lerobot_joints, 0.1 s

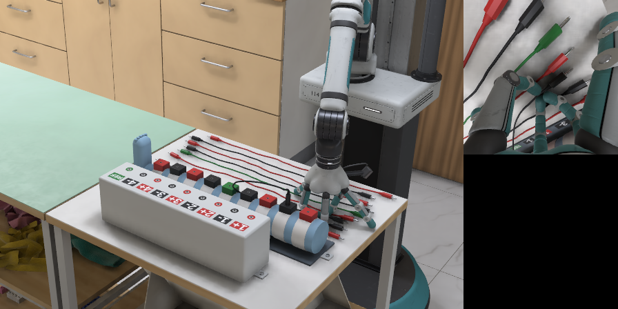R joints -23 36 104 0 40 30, 547 210 0, 0 0 -100, 99 -12 0, 8, tips 0 -12 132, 112 -37 129, 7 10 133, -7 10 133, -113 -37 129. Torso joints 608. Base. Camera 1972 957 1006, -72 -52 -46, -59 81 1
{"j1.pos": -23.1, "j2.pos": 36.0, "j3.pos": 104.1, "j4.pos": 0.4, "j5.pos": 39.7, "j6.pos": 29.8, "grip.pos": 5, "thumb_x.pos": 0.0, "thumb_y.pos": -12.3, "thumb_z.pos": 132.2, "index_x.pos": 112.4, "index_y.pos": -36.6, "index_z.pos": 129.1, "middle_x.pos": 7.0, "middle_y.pos": 9.7, "middle_z.pos": 132.9, "ring_x.pos": -7.5, "ring_y.pos": 9.7, "ring_z.pos": 132.8, "little_x.pos": -113.1, "little_y.pos": -37.0, "little_z.pos": 128.8, "t1.pos": 608.0, "forward.pos": 0.0, "left.pos": 0.0, "turn_left.pos": 0.0}

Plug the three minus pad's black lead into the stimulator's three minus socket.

{"j1.pos": -23.1, "j2.pos": 36.1, "j3.pos": 104.1, "j4.pos": 0.3, "j5.pos": 39.6, "j6.pos": 29.8, "grip.pos": 0, "thumb_x.pos": 0.0, "thumb_y.pos": -8.5, "thumb_z.pos": 132.3, "index_x.pos": 112.4, "index_y.pos": -36.6, "index_z.pos": 129.0, "middle_x.pos": 4.0, "middle_y.pos": 5.7, "middle_z.pos": 132.9, "ring_x.pos": -4.5, "ring_y.pos": 5.7, "ring_z.pos": 132.8, "little_x.pos": -113.3, "little_y.pos": -37.1, "little_z.pos": 128.6, "t1.pos": 608.0, "forward.pos": 0.0, "left.pos": 0.0, "turn_left.pos": 0.0}
